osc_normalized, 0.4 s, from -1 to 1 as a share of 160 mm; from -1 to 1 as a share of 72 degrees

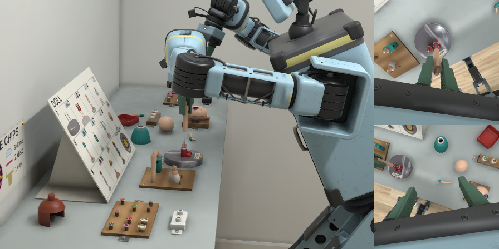R 421 -225 272, 37 21 -90, 50 -86 1, 80. L 433 -16 160, -1 0 -100, -70 -71 1, 15. Base. Camera 275 1758 657, 8 -95 -29, -99 -10 4

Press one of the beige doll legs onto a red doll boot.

[0.000, 0.000, 0.000, 0.000, 0.000, 0.000, -0.45, -0.006, -0.003, -0.053, -0.006, -0.002, -0.005, 1.00, 0.000, 0.000, 0.000]
